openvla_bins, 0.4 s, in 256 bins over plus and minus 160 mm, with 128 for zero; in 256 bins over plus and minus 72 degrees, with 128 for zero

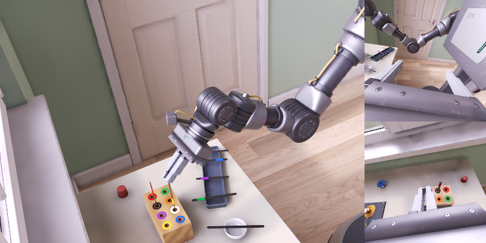R -32 133 1026, -54 82 20, -50 -50 71, 7. L 466 105 821, -13 -38 91, 97 -24 4, 110. Camera 948, -13 -76 -63

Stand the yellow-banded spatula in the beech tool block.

130 143 141 128 128 128 0 128 128 128 128 128 128 255
